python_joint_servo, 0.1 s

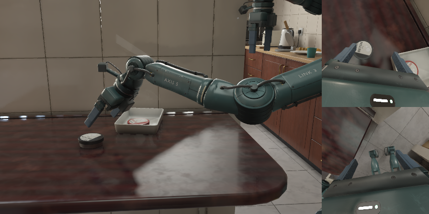R joints 117 7 -90 82 116 -97 76, 415 36 1077, 0 0 -100, 0 -100 0, 110. L joints 56 48 -29 55 49 -62 2, 663 542 896, 65 14 -75, 20 -98 -1, 104. Torso joints 325. Camera -50 1094 1165, 64 -73 -26, -75 -66 -1
right.servo_j([2.040, 0.126, -1.572, 1.428, 2.027, -1.689, 1.331])
right.gripper.move(0.110)
left.servo_j([0.986, 0.830, -0.500, 0.968, 0.849, -1.083, 0.042])
left.gripper.move(0.104)
torso.move(0.325)

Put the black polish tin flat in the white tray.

left.servo_j([0.976, 0.835, -0.485, 0.931, 0.775, -1.010, 0.143])
